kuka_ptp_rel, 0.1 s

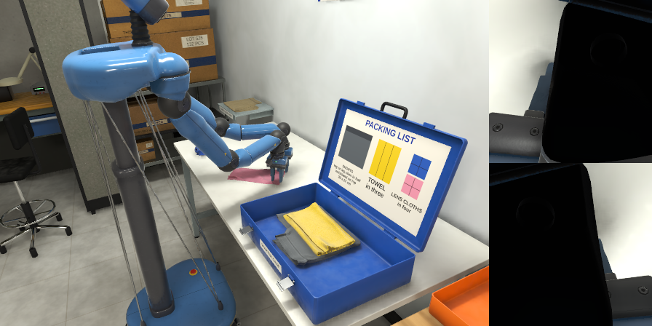R joints -23 29 68 2 -97 -25, 559 -8 30, -3 2 -100, 74 -67 -3, 32. L joints -15 40 48 -1 -90 -117, 633 72 30, -2 2 -100, -74 67 3, 32. Torso joints 691. Base. Camera -94 -1368 850, 30 85 -43, 93 -37 -7

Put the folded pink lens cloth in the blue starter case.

R: PTP_REL {A1 0.07, A2 0.06, A3 -1.02, A4 0.00, A5 0.95, A6 -0.10}
L: PTP_REL {A1 -0.05, A2 0.23, A3 -1.40, A4 0.00, A5 1.15, A6 0.07}
